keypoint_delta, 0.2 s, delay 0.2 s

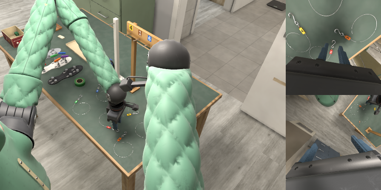R 66 513 399, 0 100 0, -12 0 99, 110. L -75 953 745, 0 100 0, -32 0 -95, 32. Camera 1006, 4 71 70, 100 -5 0

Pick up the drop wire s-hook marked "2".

R500500500 L499534499503501506501501494
